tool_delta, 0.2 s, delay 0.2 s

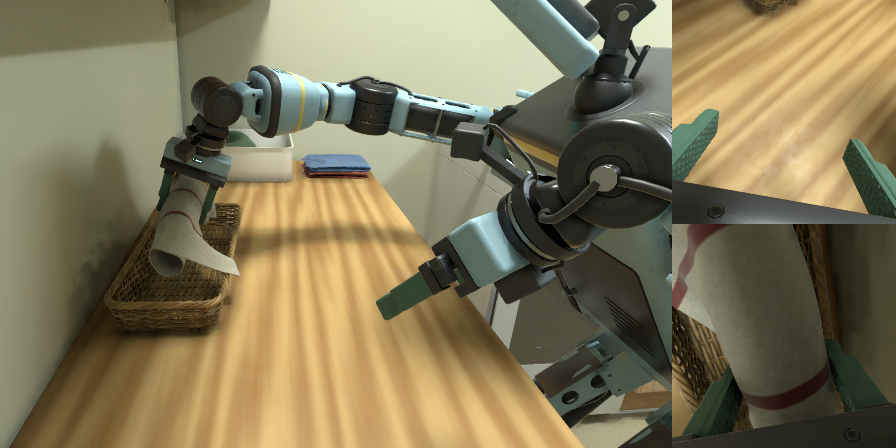R -264 310 806, -33 94 -3, -94 -33 -12, 64. L 105 224 406, -44 74 51, 75 0 66, 104. Base. Camera 429, 2 37 93, 100 -5 0

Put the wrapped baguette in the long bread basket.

R494510502498499500494 L500500500
